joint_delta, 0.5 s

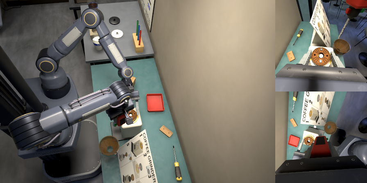R joints 14 8 31 103 -23 78 -87, 386 -202 389, 0 1 -100, -94 -35 0, 42. L joints -2 52 23 100 32 25 77, 455 -118 230, 0 -79 -62, -100 0 0, 63. Torso joints 576. Base. Camera 338 -600 1281, 15 50 -85, 98 -20 5

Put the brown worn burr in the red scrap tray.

R500500500499500501500490 L559472495495569394528490 B500500500
